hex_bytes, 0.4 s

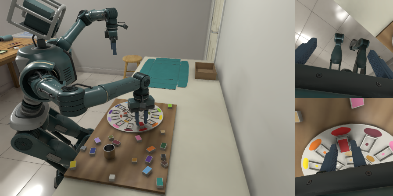R -24 560 785, 0 100 0, -94 0 -33, 29. L -204 356 1249, 0 100 0, 24 0 -97, 110. Base. Camera 607, 0 48 87, 100 -1 0

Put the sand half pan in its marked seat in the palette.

9B164C79E80380C921B04800800800800800800000800800800
